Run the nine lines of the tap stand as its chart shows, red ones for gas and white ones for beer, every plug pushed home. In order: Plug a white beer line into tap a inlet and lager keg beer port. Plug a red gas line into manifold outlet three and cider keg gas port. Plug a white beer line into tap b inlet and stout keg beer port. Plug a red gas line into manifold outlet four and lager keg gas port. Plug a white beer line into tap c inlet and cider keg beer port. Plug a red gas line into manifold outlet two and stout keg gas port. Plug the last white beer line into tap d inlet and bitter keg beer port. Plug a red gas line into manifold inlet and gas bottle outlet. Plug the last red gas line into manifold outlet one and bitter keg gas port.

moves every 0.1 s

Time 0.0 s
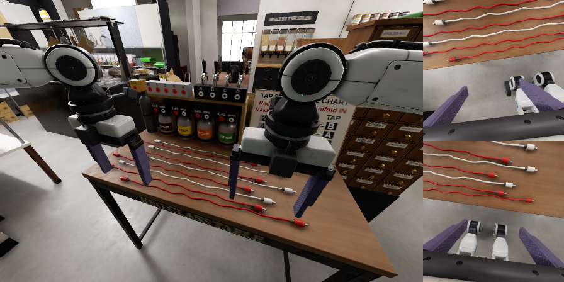C534 R531576301500600500595500469128e598513267 L444576321500600500595500469128e382508278 E518533

hold
R500497500 L500497500
R500491500e500491500 L500491500e500491500
R500483500e500482500 L500483500e500482500
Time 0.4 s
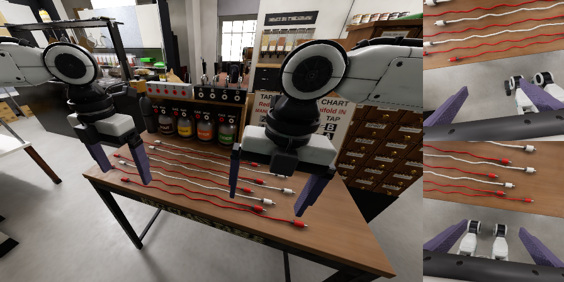C534 R531575301500600500595500469128e597514266 L444575321500600500595500469128e382509278 E518533

R500477500e500478500 L500477500e500477500
R500474500e499477500 L500474500e501477499
R500476500e499478500 L500476500e501478499
R500480500e500480500 L500480500e500480500
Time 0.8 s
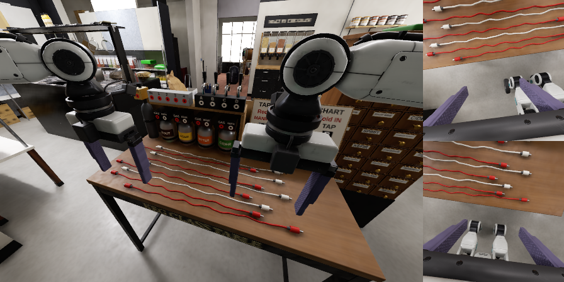C534 R531574301500600500595500469128e597513266 L444574321500600500595500469128e382509278 E518533

R500482500e500481500 L500482500e500481501
R500486500e501483501 L500486500e499483501
Re501490501 L500493500e499490501
hold
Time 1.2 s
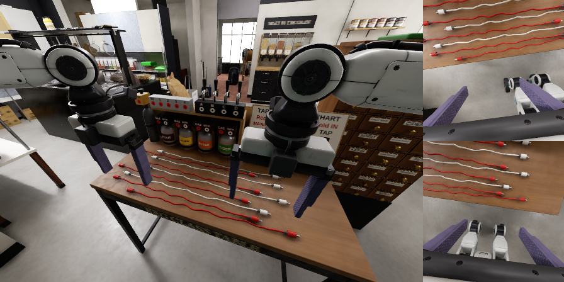C534 R531576301500600500595500469128e598513267 L444576321500600500595500469128e382508278 E518533

hold
R500499500
hold
hold
L500500501
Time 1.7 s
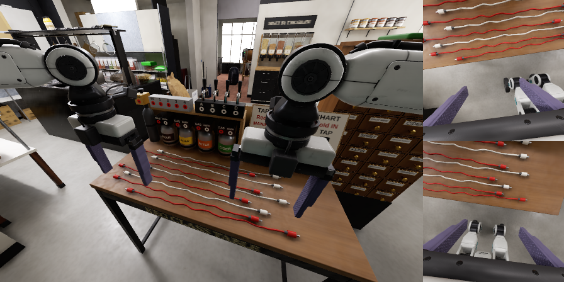C534 R531576301500600500595500469128e598513267 L444576321500600500595500469128e382508278 E518533

L500500504502501500500
L500501508504503499500e500499498
L500501513506504498500e499500497
L500501517507505498500e498499496
